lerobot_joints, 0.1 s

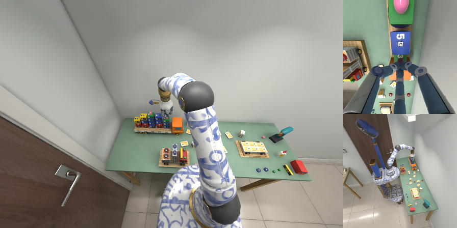R joints -27 36 -3 86 2 58 53, 533 223 198, 0 0 -100, 87 -49 0, 0, tips 0 -7 147, 6 4 148, -7 4 147. Torso joints 578. Base. Camera 18 156 800, 66 4 -75, 6 -100 0
{"j1.pos": -27.0, "j2.pos": 36.1, "j3.pos": -2.7, "j4.pos": 85.7, "j5.pos": 1.8, "j6.pos": 58.0, "j7.pos": 53.2, "grip.pos": 0, "thumb_x.pos": 0.0, "thumb_y.pos": -6.9, "thumb_z.pos": 147.4, "index_x.pos": 6.2, "index_y.pos": 3.8, "index_z.pos": 147.7, "middle_x.pos": -6.6, "middle_y.pos": 3.9, "middle_z.pos": 147.2, "t1.pos": 578.3, "forward.pos": 0.0, "left.pos": 0.0, "turn_left.pos": 0.0}

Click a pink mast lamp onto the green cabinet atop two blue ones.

{"j1.pos": -27.0, "j2.pos": 36.5, "j3.pos": -2.7, "j4.pos": 85.9, "j5.pos": 1.8, "j6.pos": 57.5, "j7.pos": 53.2, "grip.pos": 0, "thumb_x.pos": 0.0, "thumb_y.pos": -1.2, "thumb_z.pos": 144.7, "index_x.pos": -0.5, "index_y.pos": -0.7, "index_z.pos": 144.0, "middle_x.pos": -0.1, "middle_y.pos": 0.2, "middle_z.pos": 143.7, "t1.pos": 578.3, "forward.pos": 0.0, "left.pos": 0.0, "turn_left.pos": 0.0}
